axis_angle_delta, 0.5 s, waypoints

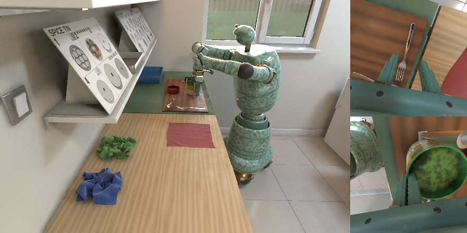R 474 -64 131, 0 0 -100, 100 -7 0, 2. L 571 197 134, 0 -1 -100, 18 98 -1, 40. Base. Camera 984 1498 676, -18 -86 -47, -98 19 2

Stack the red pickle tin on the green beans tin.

right position: 0.0 -0.1 0.0; rotation: -0.69 0.20 0.70 0.7; gripper: 2.2
left position: 0.0 0.0 0.0
